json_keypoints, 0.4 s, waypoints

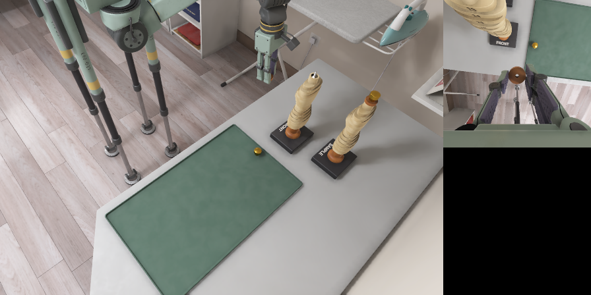R 662 228 292, 12 1 -99, 13 -99 0, 32. Base. Camera 1085 -377 937, -40 40 -83, 67 74 4
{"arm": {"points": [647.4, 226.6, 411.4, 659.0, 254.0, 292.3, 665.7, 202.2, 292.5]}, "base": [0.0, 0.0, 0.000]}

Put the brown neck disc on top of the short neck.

{"arm": {"points": [700.2, 272.5, 471.2, 716.2, 296.0, 352.5, 717.0, 251.0, 352.2]}, "base": [-0.4, 0.4, 0.000]}
